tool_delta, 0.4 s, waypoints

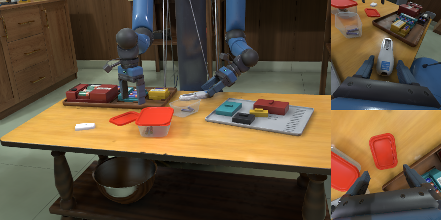R -150 432 1274, 0 100 0, -66 0 75, 94. L 150 477 1453, -83 53 -19, -23 0 97, 64. Base. Camera 505, -2 36 93, 100 6 0

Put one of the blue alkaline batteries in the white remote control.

R440448476498497564447 L500500511500500500460 B500500500
